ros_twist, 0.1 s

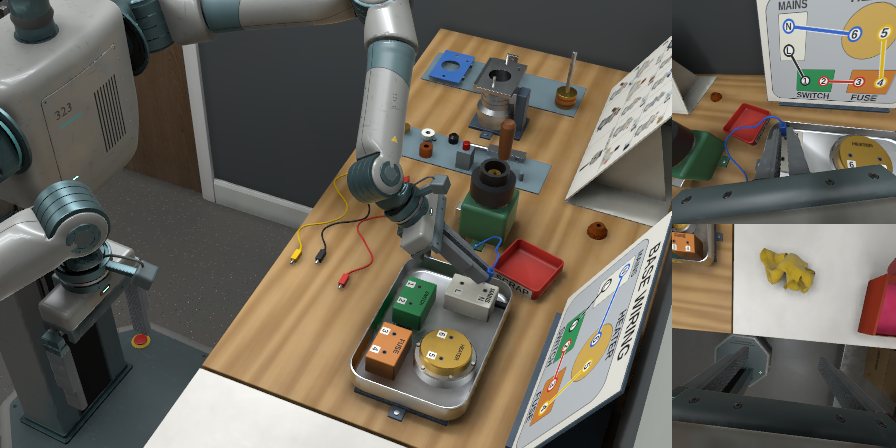R 438 -365 262, 0 0 -100, 0 -100 0, 128. L 770 170 98, 67 22 -71, 31 -95 -1, 11. Base. Camera 1068 -912 1245, -34 64 -69, 89 46 0

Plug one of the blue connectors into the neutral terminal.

right_twist: {linear: {x: 0.000, y: 0.000, z: 0.000}, angular: {x: 0.00, y: 0.00, z: 0.00}}
right_gripper: {position: 0.128}
left_twist: {linear: {x: 0.017, y: 0.004, z: -0.035}, angular: {x: 0.16, y: -0.40, z: 0.00}}
left_gripper: {position: 0.000}
cmd_vel: {linear: {x: 0.000, y: 0.000}, angular: {z: 0.00}}
